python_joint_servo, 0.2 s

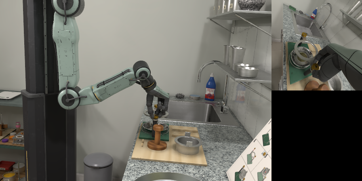R joints -49 -4 125 24 -90 -33, 267 368 1050, -2 1 -100, 2 100 1, 22, tips 17 35 148, 31 76 149, 8 77 149, -13 48 74. Torso joints 833. Base. Camera 1224 -584 1466, -74 63 -22, 64 77 5
arm.servo_j([-0.858, -0.075, 2.174, 0.414, -1.580, -0.575])
arm.gripper.move(0.022)
arm.move_thumb(0.017, 0.035, 0.148)
arm.move_index(0.031, 0.076, 0.149)
arm.move_middle(0.008, 0.077, 0.149)
arm.move_ring(-0.013, 0.048, 0.074)
torso.move(0.833)
base.move(0.000, 0.000, 0.000)

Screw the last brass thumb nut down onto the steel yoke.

arm.servo_j([-0.955, -0.135, 2.233, 0.195, -1.474, -0.244])
arm.gripper.move(0.007)
arm.move_thumb(0.023, 0.057, 0.142)
arm.move_index(0.030, 0.065, 0.146)
arm.move_middle(0.008, 0.067, 0.146)
arm.move_ring(-0.013, 0.049, 0.071)
